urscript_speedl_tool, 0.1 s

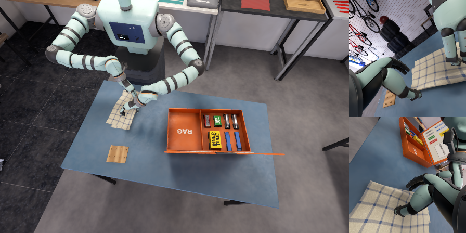R -247 805 604, -8 100 3, 73 8 -67, 58, tips 13 4 104, 18 75 105, 3 75 105. L -230 789 467, -15 99 -1, 96 15 24, 58, tips 13 -4 104, 17 -74 105, 4 -74 105. Base. Camera 879, 2 87 49, 100 -2 0

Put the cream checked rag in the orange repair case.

speedl(in_tool([-0.149, -0.009, 0.006, -0.16, 0.11, 1.05]), a=5) # right
rq_move(73) # right
set_thumb([0.000, 0.000, 0.000]) # right
set_index([0.000, 0.000, 0.000]) # right
set_middle([0.000, 0.000, 0.000]) # right
speedl(in_tool([0.090, 0.042, -0.003, -0.14, -0.12, -0.92]), a=5) # left
rq_move(73) # left
set_thumb([0.000, 0.000, 0.000]) # left
set_index([0.000, 0.000, 0.000]) # left
set_middle([0.000, 0.000, 0.000]) # left
set_base([0.000, 0.000, 0.00])
